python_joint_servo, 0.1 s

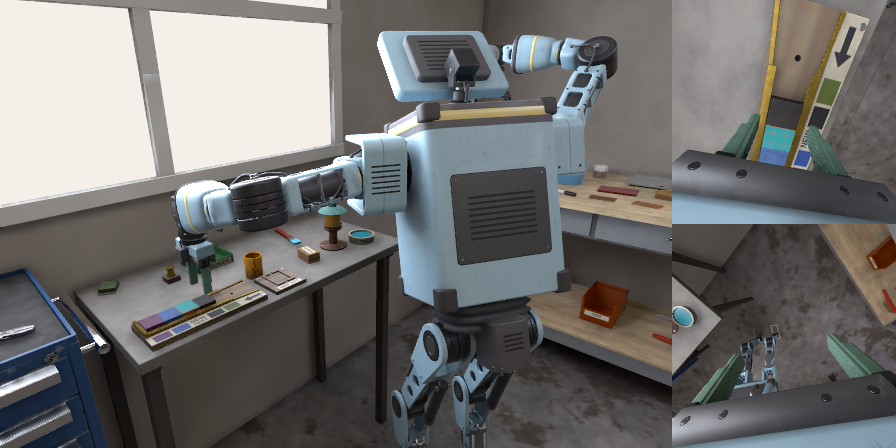R joints 3 138 34 101 138 -91 33, 398 -312 415, 0 0 -100, 0 -100 0, 110. L joints 105 128 -101 103 -91 77 96, 119 684 79, 0 0 -100, -86 -50 0, 62. Torso joints 473. Base. Camera -920 588 584, 91 -24 -34, -26 -97 -3
right.servo_j([0.049, 2.415, 0.598, 1.763, 2.401, -1.581, 0.571])
right.gripper.move(0.110)
left.servo_j([1.837, 2.228, -1.760, 1.801, -1.595, 1.347, 1.672])
left.gripper.move(0.062)
torso.move(0.473)
base.move(0.000, 0.000, 0.000)

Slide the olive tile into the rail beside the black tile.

left.servo_j([1.822, 2.240, -1.675, 1.814, -1.570, 1.417, 1.670])
